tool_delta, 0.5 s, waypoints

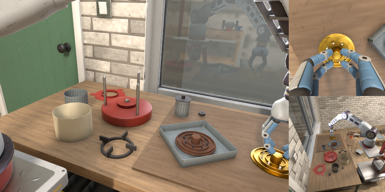R 392 342 470, 0 100 0, -87 0 50, 18, tips 18 -17 146, 18 17 147, -18 18 146, -18 -17 146. Camera 402, 1 39 92, 100 -4 0

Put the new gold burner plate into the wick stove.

R499500525500500500499t500500500i500499500m500500500r500500500
